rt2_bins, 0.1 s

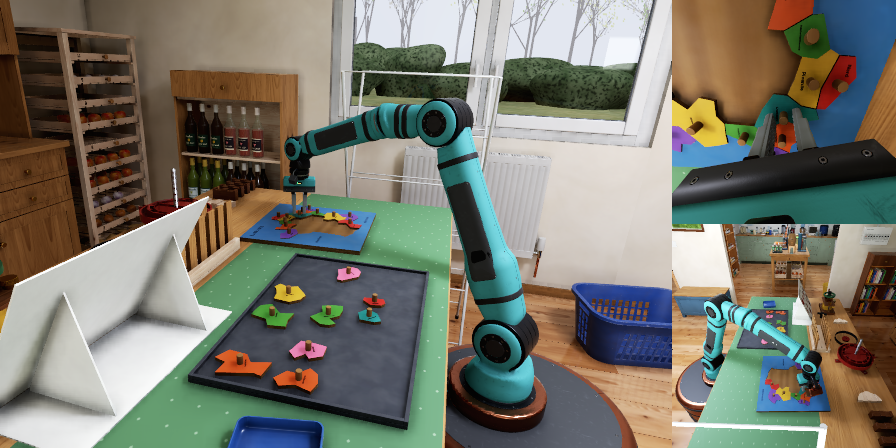R 736 -390 33, 0 0 -100, 97 23 0, 24. Camera 349 1089 527, 16 -93 -33, -98 -18 4

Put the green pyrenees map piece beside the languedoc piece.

0 128 130 135 128 128 128 199
